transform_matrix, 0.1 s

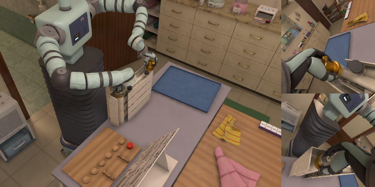R 418 -209 1100, 0 1 -100, -67 74 1, 39, tips 13 14 105, 20 65 105, 6 65 105. L 495 81 1099, 0 0 -100, -77 -64 0, 41, tips 13 -12 105, 20 -66 106, 6 -66 105. Base. Camera 821 -1034 1968, -23 68 -69, 93 36 4
right matrix: -0.742 -0.671 -0.004 0.418 -0.671 0.742 0.005 -0.209 -0.001 0.006 -1.000 1.100; gripper: 0.039; thumb: 0.013 0.014 0.105; index: 0.020 0.065 0.105; middle: 0.006 0.065 0.105
left matrix: 0.636 -0.772 0.001 0.495 -0.772 -0.636 -0.004 0.081 0.003 0.002 -1.000 1.099; gripper: 0.041; thumb: 0.013 -0.012 0.105; index: 0.020 -0.066 0.106; middle: 0.006 -0.066 0.105
base: 0.000 0.000 0.000

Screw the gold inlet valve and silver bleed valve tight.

right matrix: -0.747 -0.664 0.001 0.416 -0.664 0.747 -0.001 -0.209 0.000 -0.001 -1.000 1.100; gripper: 0.036; thumb: 0.013 0.019 0.105; index: 0.019 0.064 0.105; middle: 0.006 0.064 0.105
left matrix: 0.629 -0.777 0.000 0.494 -0.777 -0.629 -0.003 0.082 0.002 0.002 -1.000 1.099; gripper: 0.031; thumb: 0.013 -0.015 0.105; index: 0.020 -0.066 0.105; middle: 0.006 -0.065 0.105
